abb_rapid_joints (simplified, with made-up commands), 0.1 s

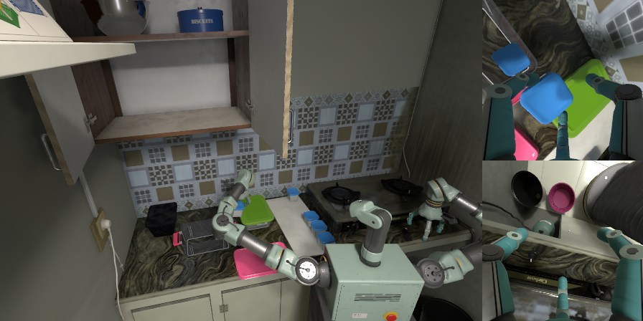R joints 138 77 -108 120 -120 141 81, 325 -400 1014, 0 0 -100, 0 100 0, 118, tips 0 -67 147, 58 34 146, -58 34 146. L joints 129 66 -107 94 -135 110 1, 531 507 1054, 43 27 -86, 86 16 48, 83, tips 0 49 147, 43 -24 146, -44 -25 147. Torso joints 244. Base. Camera -636 398 1864, 90 6 -43, 4 -100 -4
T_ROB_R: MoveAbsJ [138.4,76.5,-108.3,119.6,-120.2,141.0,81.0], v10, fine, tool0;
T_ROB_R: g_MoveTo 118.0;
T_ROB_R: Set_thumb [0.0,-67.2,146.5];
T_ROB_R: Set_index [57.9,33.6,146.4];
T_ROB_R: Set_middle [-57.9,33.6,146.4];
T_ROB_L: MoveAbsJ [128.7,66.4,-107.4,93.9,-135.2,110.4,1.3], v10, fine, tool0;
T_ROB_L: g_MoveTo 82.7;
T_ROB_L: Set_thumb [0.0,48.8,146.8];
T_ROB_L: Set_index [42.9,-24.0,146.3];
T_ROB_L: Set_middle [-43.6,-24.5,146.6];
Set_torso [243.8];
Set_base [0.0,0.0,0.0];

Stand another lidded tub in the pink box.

T_ROB_R: g_MoveTo 117.6;
T_ROB_R: Set_thumb [0.0,-67.6,146.3];
T_ROB_R: Set_index [57.7,33.3,146.2];
T_ROB_R: Set_middle [-57.7,33.3,146.2];
T_ROB_L: MoveAbsJ [131.9,72.6,-109.4,89.2,-137.6,110.2,-10.5], v400, fine, tool0;
T_ROB_L: g_MoveTo 68.1;
T_ROB_L: Set_thumb [0.0,48.9,146.2];
T_ROB_L: Set_index [38.2,-23.2,145.9];
T_ROB_L: Set_middle [-38.5,-24.0,146.4];
Set_base [0.0,-0.1,0.0];
